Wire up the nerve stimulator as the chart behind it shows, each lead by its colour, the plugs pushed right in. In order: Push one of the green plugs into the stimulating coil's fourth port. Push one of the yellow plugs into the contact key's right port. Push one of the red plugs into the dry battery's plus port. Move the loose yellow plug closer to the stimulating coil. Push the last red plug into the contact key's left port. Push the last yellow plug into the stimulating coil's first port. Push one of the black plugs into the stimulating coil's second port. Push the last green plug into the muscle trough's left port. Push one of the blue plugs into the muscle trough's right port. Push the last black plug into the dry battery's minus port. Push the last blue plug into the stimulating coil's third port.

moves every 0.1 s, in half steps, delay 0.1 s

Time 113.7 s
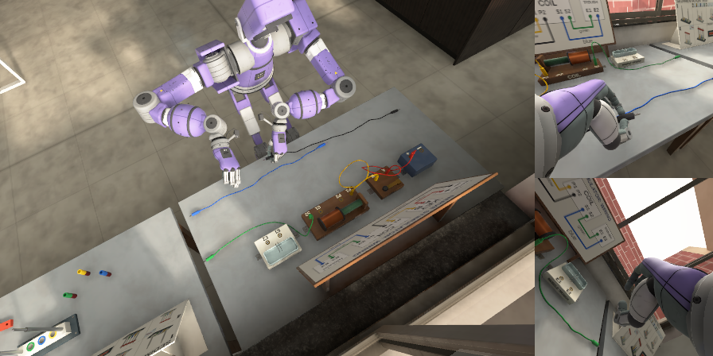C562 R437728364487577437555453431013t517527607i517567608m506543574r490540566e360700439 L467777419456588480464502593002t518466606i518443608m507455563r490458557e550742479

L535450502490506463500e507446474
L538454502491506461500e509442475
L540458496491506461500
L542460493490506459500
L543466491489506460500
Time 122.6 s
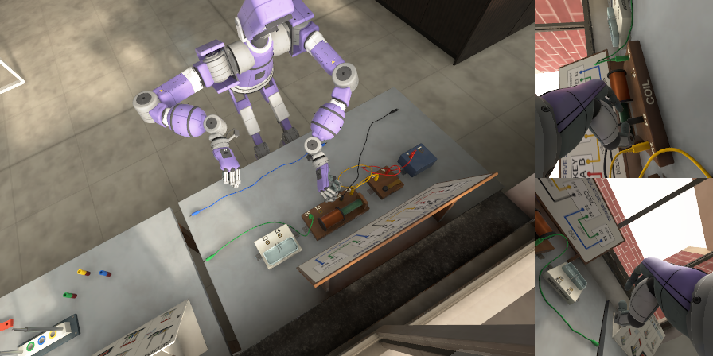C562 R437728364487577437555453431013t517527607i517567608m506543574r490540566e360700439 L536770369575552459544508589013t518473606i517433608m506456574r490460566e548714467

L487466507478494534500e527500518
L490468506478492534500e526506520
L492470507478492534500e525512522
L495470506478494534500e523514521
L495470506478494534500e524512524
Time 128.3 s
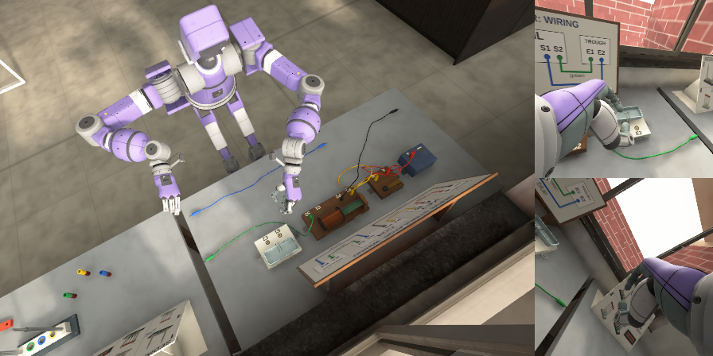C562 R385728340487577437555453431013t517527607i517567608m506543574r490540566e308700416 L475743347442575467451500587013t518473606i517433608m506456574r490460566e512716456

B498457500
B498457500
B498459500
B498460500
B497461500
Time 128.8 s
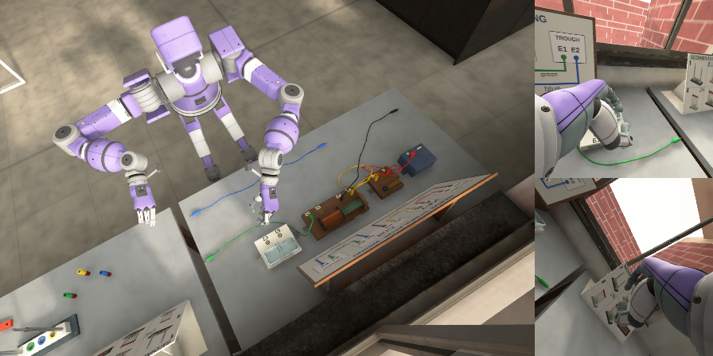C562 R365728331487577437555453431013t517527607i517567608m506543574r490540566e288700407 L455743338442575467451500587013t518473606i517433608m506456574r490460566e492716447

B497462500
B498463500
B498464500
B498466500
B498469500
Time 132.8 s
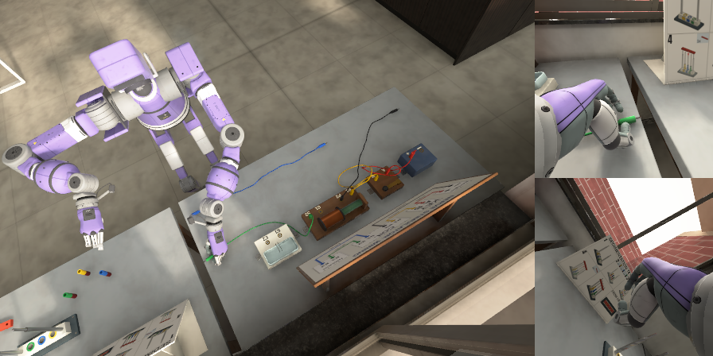C562 R326728314487577437555453431013t517527607i517567608m506543574r490540566e248700389 L405787313457585471443499582013t518473606i517433608m506456574r490460566e433734420

L499514497t500495500i500505500
L498510499i501505500
Li501505500
Li501505500
Lt500498500i500505500
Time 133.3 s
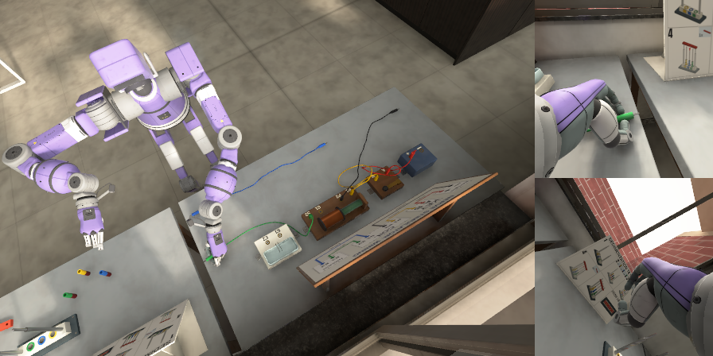C562 R326728314487577437555453431013t517527607i517567608m506543574r490540566e248700389 L404789313457585470443500582005t518468606i518439608m506456574r490460566e431735419

Lt500497500i500505500
Lt500501500i500503500
Lt500497498i501504498m500500499
L500498500t500493496i501507496m500500497r500500497
L500488500t501490496i502509495
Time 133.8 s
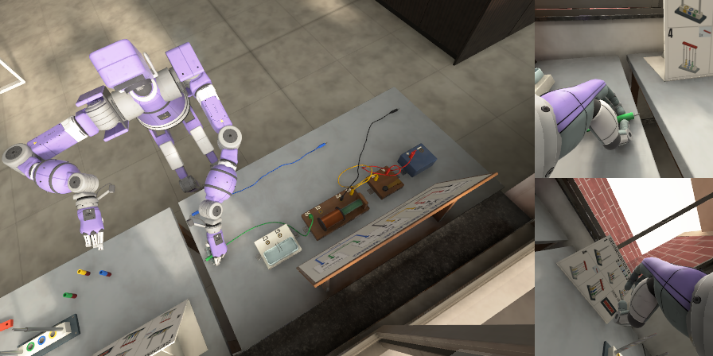C562 R326728314487577437555453431013t517527607i517567608m506543574r490540566e248700389 L404789313457585470443500582002t518467606i519443608m506456574r490460566e431735419

L500470500t501492497i502508496m500500497r500500497e513482500
L500456500t501495498i501505498m500500497r500500497e518474500
L500454500t501496498i500504498m500500497
L502462501t500496498m500500497r500500497
L500476500m500500497r500499497
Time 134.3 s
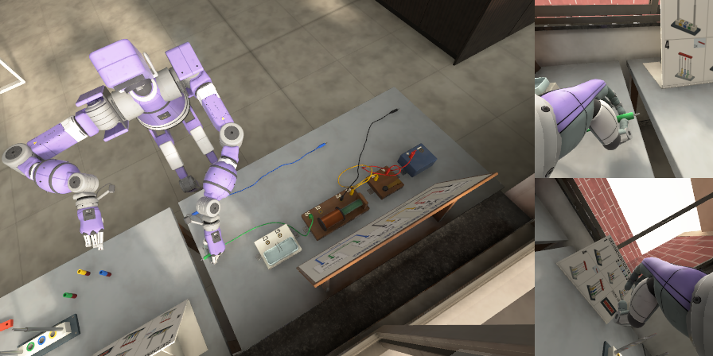C562 R326728314487577437555453431013t517527607i517567608m506543574r490540566e248700389 L404781313457585470442500582001t518466606i519443608m507456568r490460561e433731419

Lm500500497
hold
Lm500499498r500499499
L502500501
L507492504499500493500m500499498r500499499
L516484508500502487500i501505497r500499499
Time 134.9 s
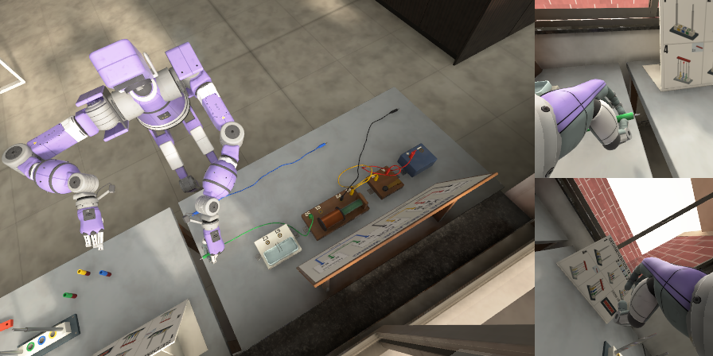C562 R326728314487577437555453431013t517527607i517567608m506543574r490540566e248700389 L404779313457585470443500582001t517466606i519443608m507455564r490458557e434730419

L526470516499504479500r500499499
L536462521500504470500
L539460525500504466500
L541462526500506462500
L541466526500506462500e531464514
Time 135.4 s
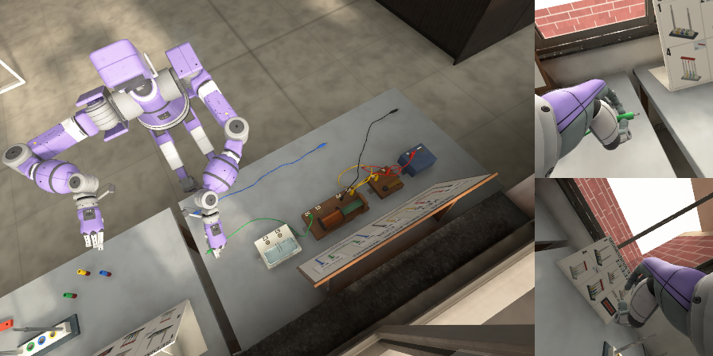C562 R326728314487577437555453431013t517527607i517567608m506543574r490540566e248700389 L412772317475592471446512583002t517466606i519443608m507455563r490457556e441725422

L541466526500504462500
L542468527500504462500
L542472528500506462500
L542476528502506462500
L543474529501506460500
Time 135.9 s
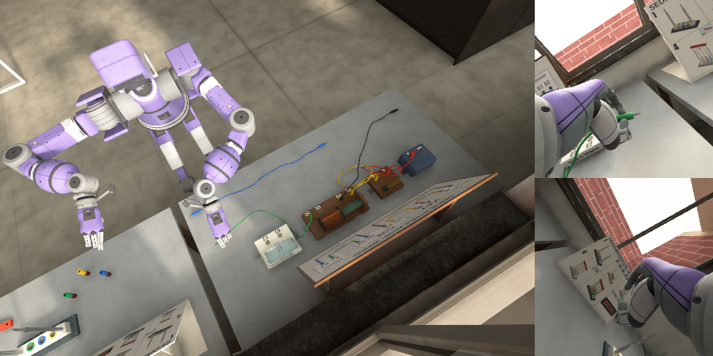C562 R326728314487577437555453431013t517527607i517567608m506543574r490540566e248700389 L424764324506595471457529585002t517466606i519443608m507455563r490457556e448718425

L544476528500504462500
L544478528500504462500e520478517
L543480529500504462500e521478520
L545482530500506462500e521478520
L547484531502506462500
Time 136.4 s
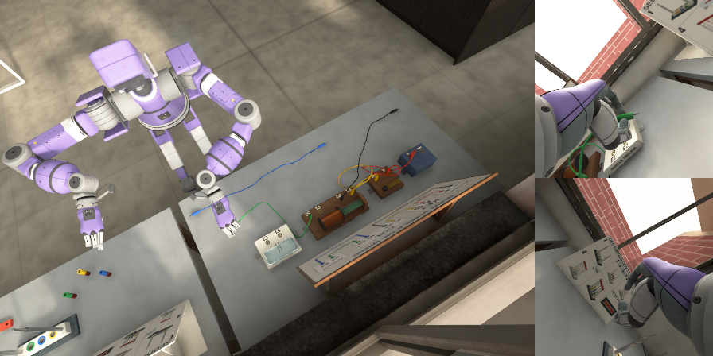C562 R326728314487577437555453431013t517527607i517567608m506543574r490540566e248700389 L435758331534589470471541587002t517466606i519443608m507455563r490457556e454712430

L551482531503506461500
L557482534504506462500
L562484537507506465500e528480537
L574484541510508467500e532474546
L583486544516508470500e533472553
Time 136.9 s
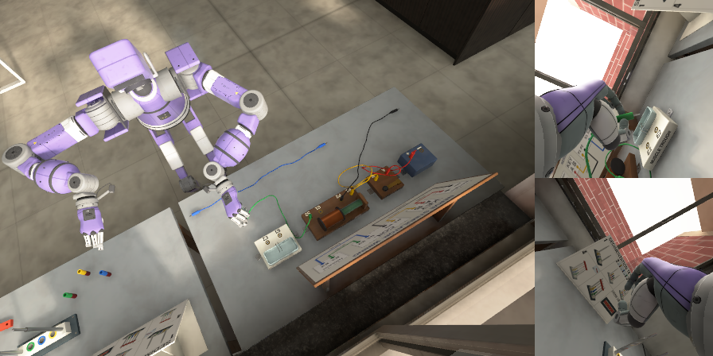C562 R326728314487577437555453431013t517527607i517567608m506543574r490540566e248700389 L451752340562572469492545589002t517466606i519443608m507455563r490457556e460708438

L590492543521508473500e531478557
L593500537523508474500e528478555
L591520520525508475500e517486536
L579532496524508476500e501494503
L550546465523508478500t501495497i501506497
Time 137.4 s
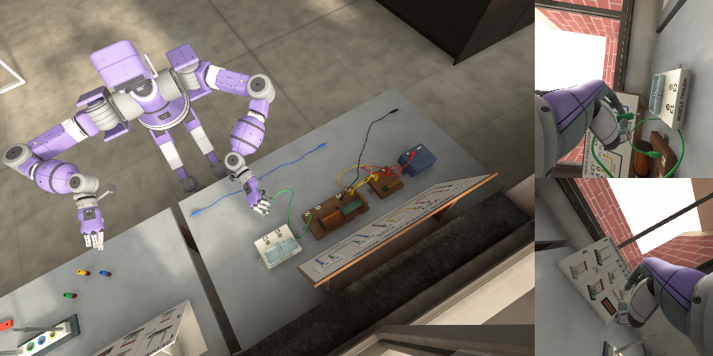C562 R326728314487577437555453431013t517527607i517567608m506543574r490540566e248701389 L474751350576560475509528595002t517466606i519443608m507455563r490457556e467703451

L524560441523510478500
L494564425520508479500t501494497i501507497
L478554425516506483500t501493497i501508496
L472540440510504489500t501492496i501509495
L478526459505504494500t501491496i501510495
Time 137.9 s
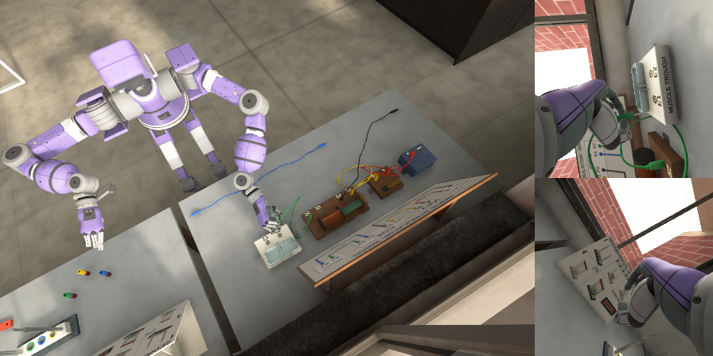C562 R326728314487577437555453431013t517527607i517567608m506543574r490540566e248700389 L480764336585549480519508598001t518466606i519444608m507455563r490457556e458708435

L488514480t501490495i501510494
Lt500493496i501507496
L498500499t500496498i501504498r500500499
hold
Li501505497
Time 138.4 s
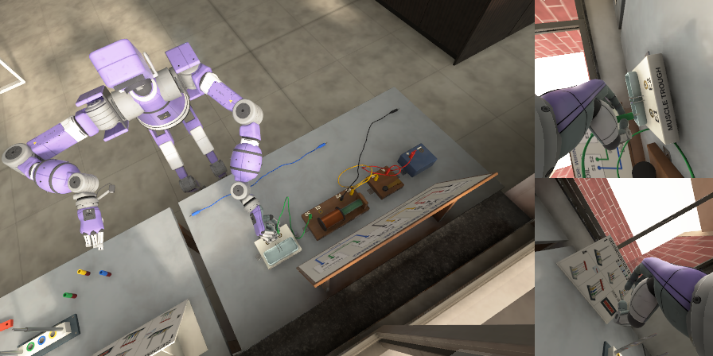C562 R326728314487577437555453431013t517527607i517567608m506543574r490540566e248700389 L477768331586547479521505598001t517466606i518443608m507455563r490457556e453711430

L500506500
L502514501501500498500
L504522502e493506492
L504524502e493508492
L502522501
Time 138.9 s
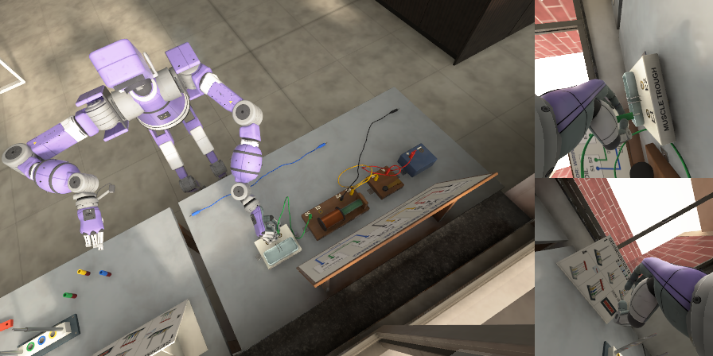C562 R326728314487577437555453431013t517527607i517567608m506543574r490540566e248700389 L477770331586547480521504598002t518466606i518443608m507455563r490457555e453712430

L502518501
L502512501
L500508500
hold
hold
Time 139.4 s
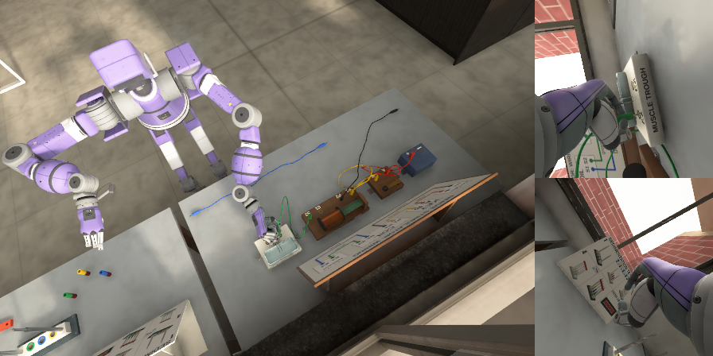C562 R326728314487577437555453431013t517527607i517567608m506543574r490540566e248700389 L478774331586546480521504598001t517466606i518443608m507455563r490457555e452714429

hold
hold
L500506500t501493496i502509495m500500501r500500501
L500510500t502488494i503513493
L502514501t502486492i503515491
L501518503t503483490i504517489
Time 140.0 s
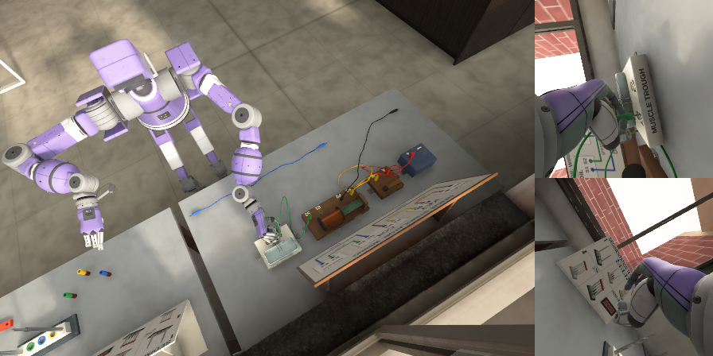C562 R326728314487577437555453431013t517527607i517567608m506543574r490540566e248700389 L478775331586546479521505598001t517466606i519444607m507455564r490457556e452715429

L501522503t503480488i504519487m500500499
L503524504t504478486i505521484
L503524504t505476484i506523482
L503528504t506474481i506525479
L501532503t506474482
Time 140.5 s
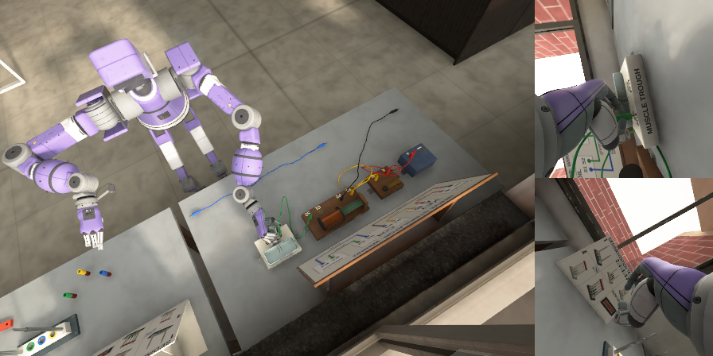C562 R326728314487577437555453431013t517527607i517567608m506543574r490540566e248700389 L478776331586546479521505598000t515465605i519443607m507455563r490457556e451717429

L501532503
hold
hold
L501522503
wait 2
L499514502
L500506500
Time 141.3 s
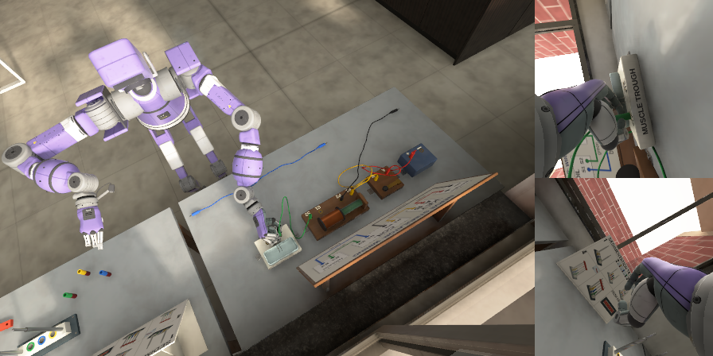C562 R326728314487577437555453431013t517527607i517567608m506543574r490540566e248700389 L478778331586546479521506598000t514464605i519443607m507455563r490457556e451718429

L500500500
L500494500
L500492500
hold
hold
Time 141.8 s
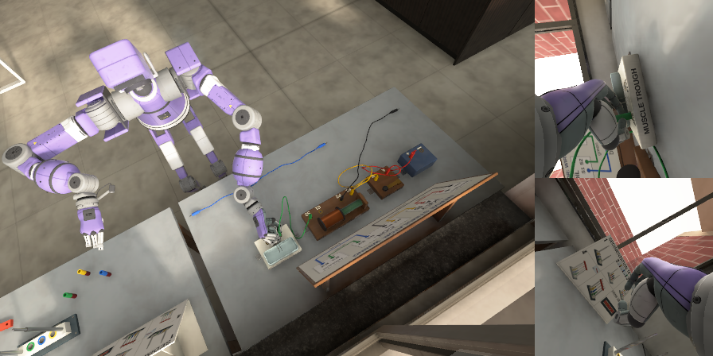C562 R326728314487577437555453431013t517527607i517567608m506543574r490540566e248700389 L478778331586547479521504598000t515464605i519443608m507455563r490457556e452717429

hold
L498496499t503486492i503515491
Lt499500500i500501500
Lt500501500i500499500
Lt500501499i500499499
Lt500502499i500498499
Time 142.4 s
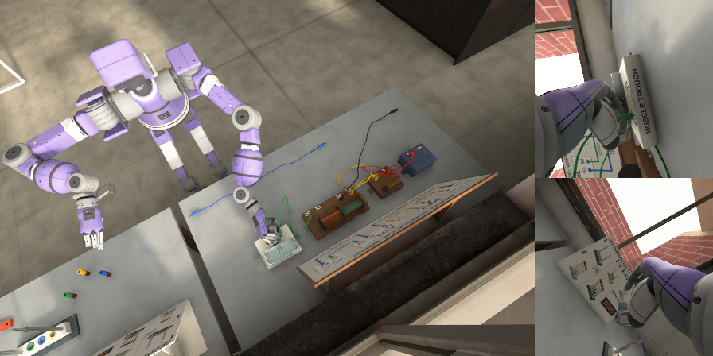C562 R326728314487577437555453431013t517527607i517567608m506543574r490540566e248700389 L478777331586546479521505598002t516466606i519442608m507455563r490457556e451717429

Lt499502499
Lt500508501i499491500m500501504r500502504
L500502500t501509502i499492500m500501506r500501505
Lt501504500i499495500m500500506r500501505
Lt501500500i499497501m500500506r500501505
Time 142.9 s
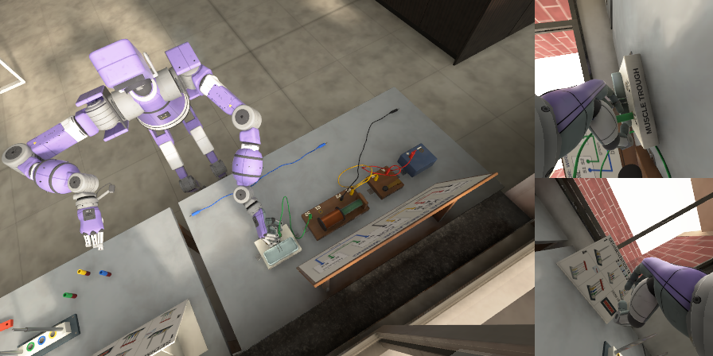C562 R326728314487577437555453431013t517527607i517567608m506543574r490540566e248700389 L478777331586546479521505598014t516475607i518435607m507456568r490458560e451717429

Lm500500505r500501504
L498500499i499497501r500501503
L490494502t500499500m500500502
L480486503i499497501
L470470509i500499500r500500501e509472505
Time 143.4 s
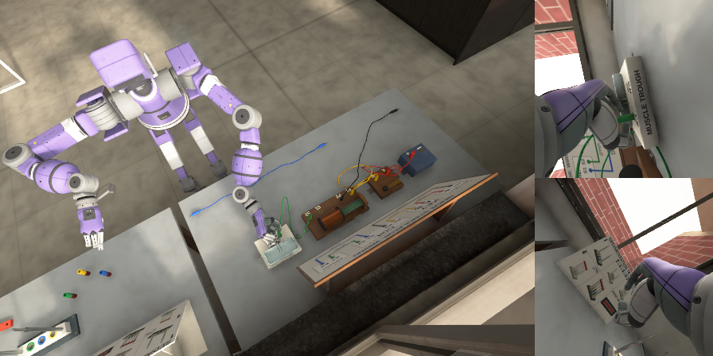C562 R326728314487577437555453431013t517527607i517567608m506543574r490540566e248700389 L477776331586546479521505598014t517473607i517432608m507456574r490460565e452717429

L459448514495498504500i500501500e514460507
L449434521490498511500
L444430525484498518500
L441430530480498526500
L438434533476498528500
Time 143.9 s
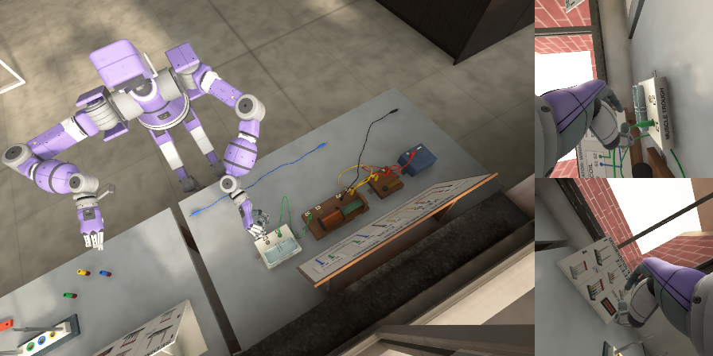C562 R326728314487577437555453431013t517527607i517567608m506543574r490540566e248700389 L465762336582552476519515597013t517473607i517433608m507456574r490460566e456708433

L434446535474498529500e524486533
L432454539473498531500e519492528
L429462542473498531500
L425468544473498531500
L427478545477498531500
